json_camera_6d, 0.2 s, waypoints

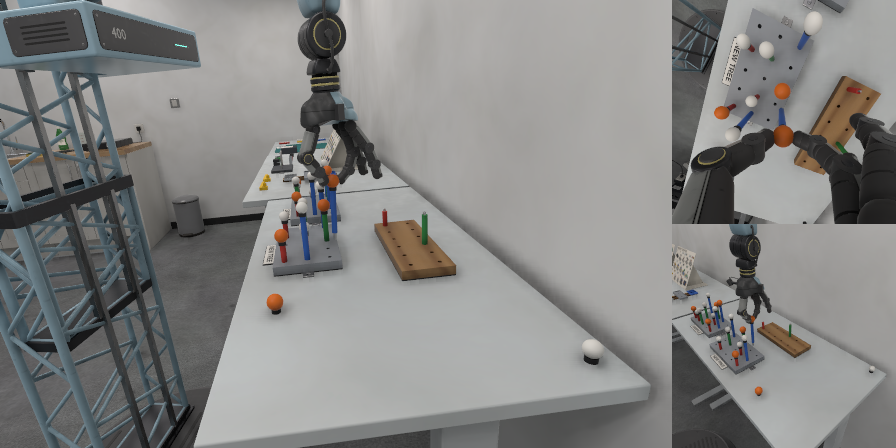R -7 -107 851, 8 94 33, 89 -21 40, 20, tips 0 -23 174, 30 94 176, 0 20 177, -30 95 176. Camera 364, -8 -94 -32
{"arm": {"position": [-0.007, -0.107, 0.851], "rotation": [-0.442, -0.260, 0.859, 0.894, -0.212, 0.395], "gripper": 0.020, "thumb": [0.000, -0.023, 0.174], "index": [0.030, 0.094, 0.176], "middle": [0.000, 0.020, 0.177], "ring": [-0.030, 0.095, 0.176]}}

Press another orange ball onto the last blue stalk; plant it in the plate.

{"arm": {"position": [-0.028, -0.095, 0.851], "rotation": [-0.465, -0.254, 0.848, 0.882, -0.219, 0.418], "gripper": 0.005, "thumb": [0.000, 0.013, 0.155], "index": [0.030, 0.095, 0.176], "middle": [0.000, -0.035, 0.140], "ring": [-0.030, 0.095, 0.176]}}
